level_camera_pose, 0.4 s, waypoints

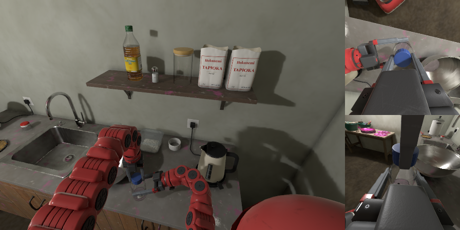R -171 702 446, -95 31 -4, -4 0 100, 67. L -162 638 445, 0 100 0, -100 0 -7, 46. Camera 841, 0 55 83, 100 0 0
R457676361405531496496500600067 L460659361500600500400500493046

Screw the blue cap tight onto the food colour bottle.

R457675361405531493493500600057 L460659361501600500400501497068
